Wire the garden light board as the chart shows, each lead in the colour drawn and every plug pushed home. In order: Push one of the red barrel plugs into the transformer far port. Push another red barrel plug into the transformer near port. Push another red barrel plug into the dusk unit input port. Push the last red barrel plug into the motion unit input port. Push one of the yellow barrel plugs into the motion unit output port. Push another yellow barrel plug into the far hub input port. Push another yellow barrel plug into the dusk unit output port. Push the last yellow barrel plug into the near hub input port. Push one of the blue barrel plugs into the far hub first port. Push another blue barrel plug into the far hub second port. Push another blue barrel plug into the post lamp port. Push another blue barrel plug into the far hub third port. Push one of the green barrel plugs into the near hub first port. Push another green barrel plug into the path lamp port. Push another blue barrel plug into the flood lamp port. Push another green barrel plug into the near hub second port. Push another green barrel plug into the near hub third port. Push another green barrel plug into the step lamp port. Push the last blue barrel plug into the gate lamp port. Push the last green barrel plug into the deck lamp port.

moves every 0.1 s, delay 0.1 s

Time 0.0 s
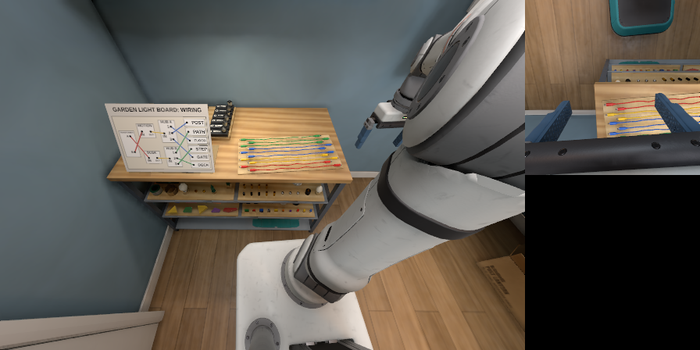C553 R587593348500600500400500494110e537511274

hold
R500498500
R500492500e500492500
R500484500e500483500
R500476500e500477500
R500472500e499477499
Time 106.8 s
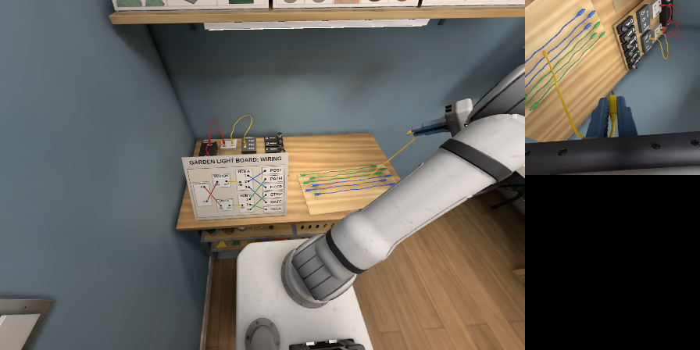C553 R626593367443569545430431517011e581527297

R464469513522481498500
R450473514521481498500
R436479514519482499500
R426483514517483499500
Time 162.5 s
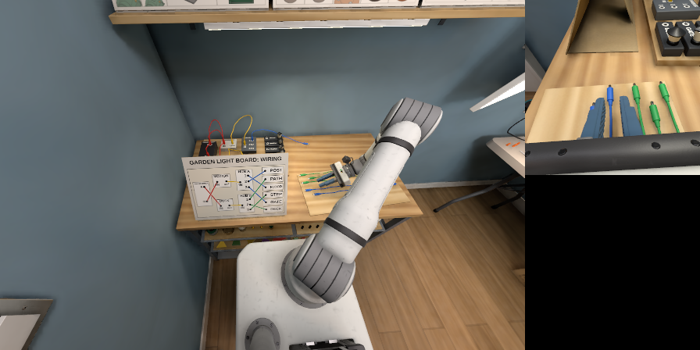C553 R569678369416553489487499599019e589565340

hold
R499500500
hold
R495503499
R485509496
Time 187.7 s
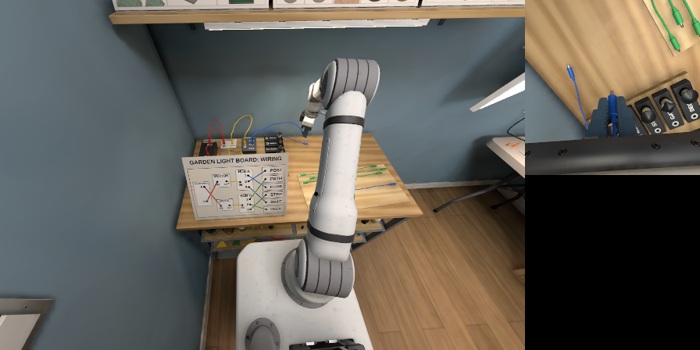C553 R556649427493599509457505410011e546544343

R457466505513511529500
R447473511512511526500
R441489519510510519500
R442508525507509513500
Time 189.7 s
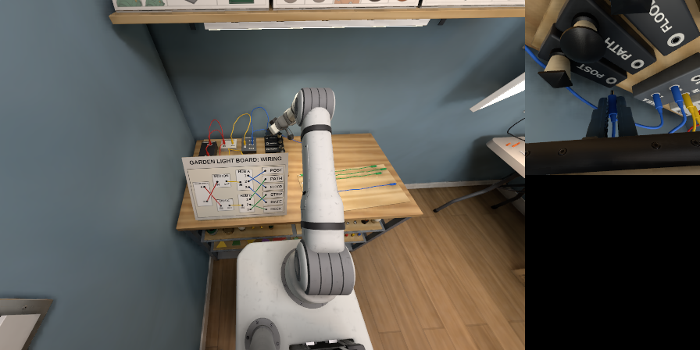C553 R509672456453578541435500424011e535568360

R500509500
R500509500
R500510500
R499511499
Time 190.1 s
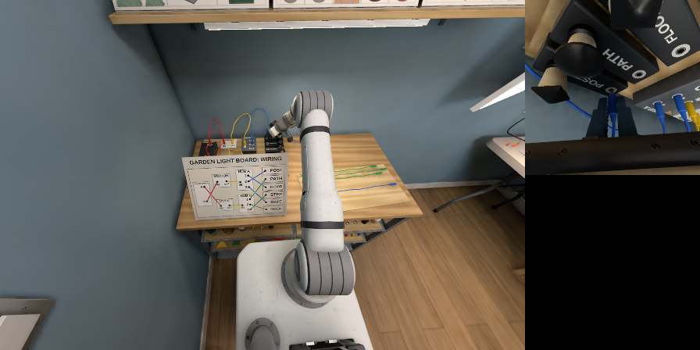C553 R509676457453578541435500424011e535570362

R500513499
R500515499
R499515499
R498510500
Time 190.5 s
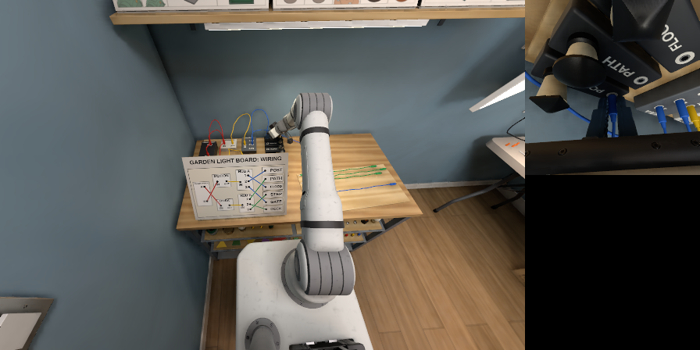C553 R509678457452577542435501424011e535572363

R499507500
R499504499
R499503499
hold
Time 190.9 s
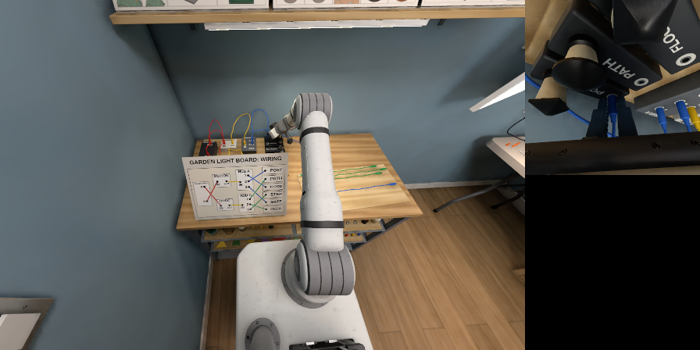C553 R509678457452578541435500424011e535572362

hold
R500501499500500500510
R501498499500500500508
R506487494
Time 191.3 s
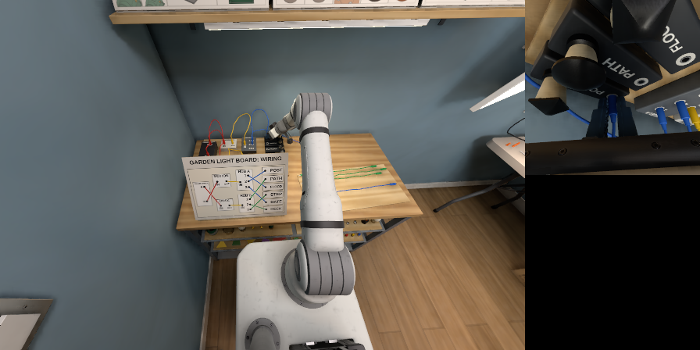C553 R509678457453578542435501424011e535572362

R514473488498501501500
R523459478493506502500
R530456470487511504500
R532459465480516505500
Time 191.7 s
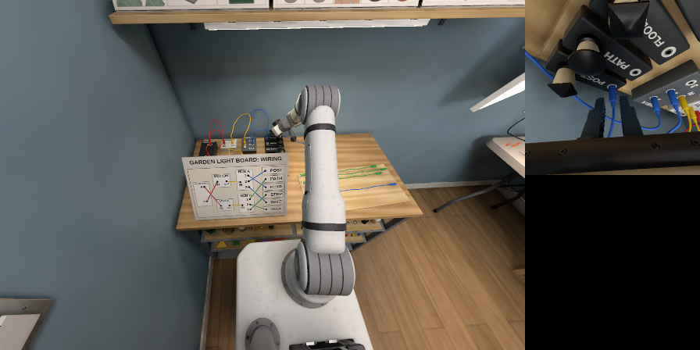C553 R515667450453579540431495428019e539558355

R533467462475520507500
R531475461473522507500
R530482459472522507500
R530488457472522507500
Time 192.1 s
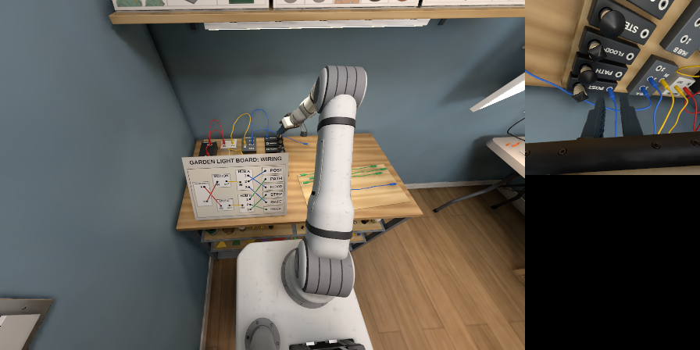C553 R527655437454584528418471451019e544549348

R530493455473522508500
R529498454473522508500
R528501453473522508500
R528504453472522508500
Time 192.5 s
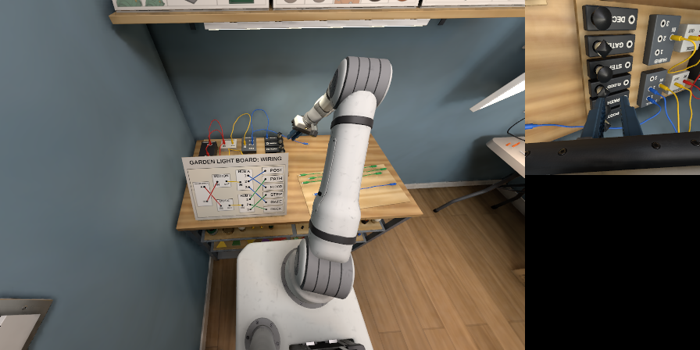C553 R538651419450586511413451492019e550544342

R528505452472522508500
R527506452472522507500
R527506452473522507500
R527506453473522508500
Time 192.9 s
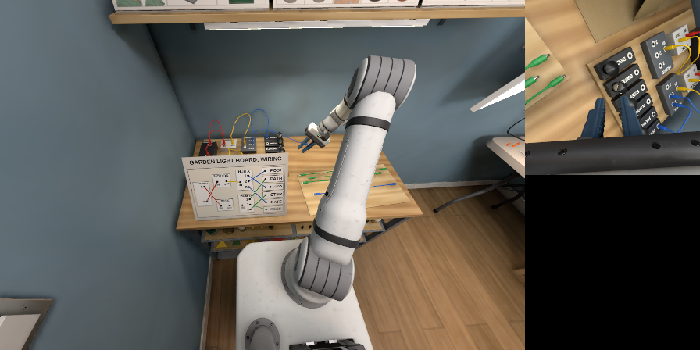C553 R550653398441580495426448543019e561543338

R528507454473522508500
R529511455473522508500
R530516457473522507500
R533524460473522507500
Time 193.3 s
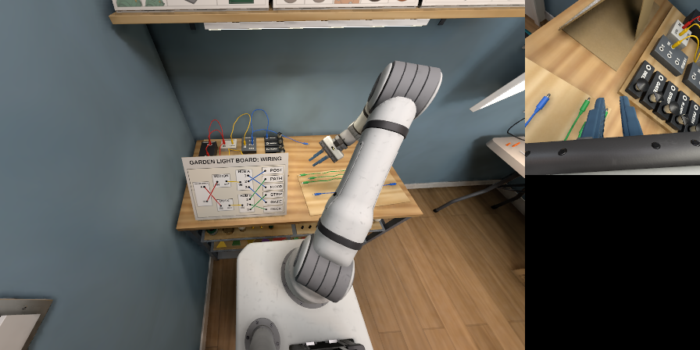C553 R559656382430571488447461575019e570545336

R535532465474521507500
R533538473477518507500
R530540480482515505500
R522534487487510503500
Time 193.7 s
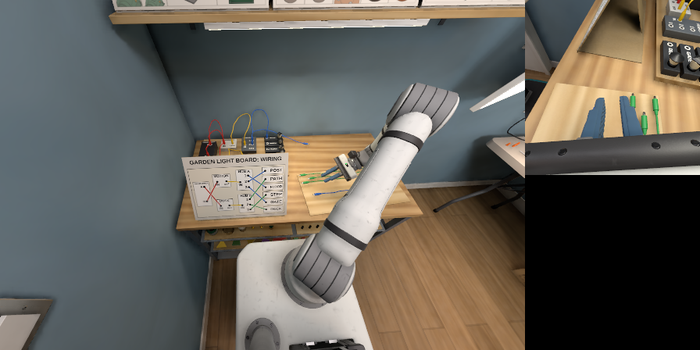C553 R572668367420558487476488596019e587557335

R515524492492506502500
R507512497496503501500
hold
R500500500
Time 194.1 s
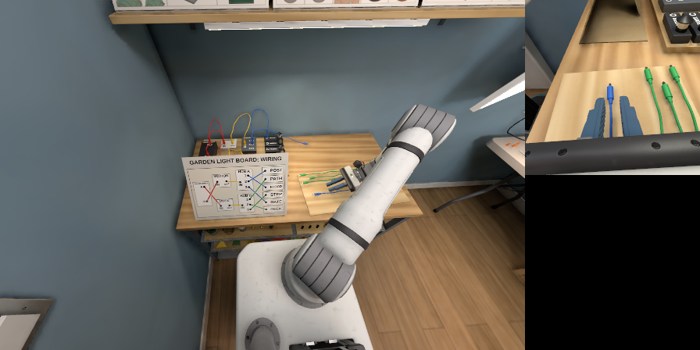C553 R579678364416553488486500599019e595568336

R500500500
hold
R495503498
R485509496
R478513494
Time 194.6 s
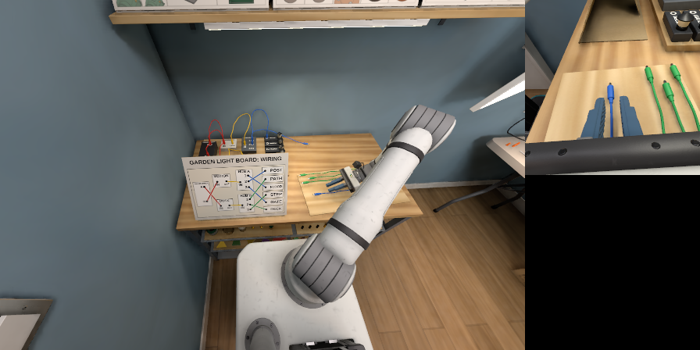C553 R577680363416553488487500599019e595568337

R478513495
R483511496
R488510497
R493510498
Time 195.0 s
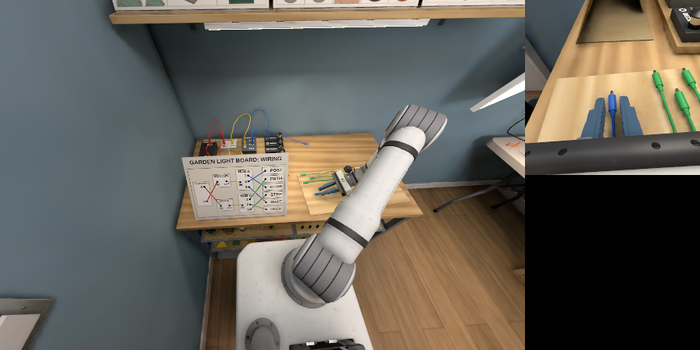C553 R570684361416553488486500599019e593569339

R495510499
R496508499
hold
R499502500501500500481
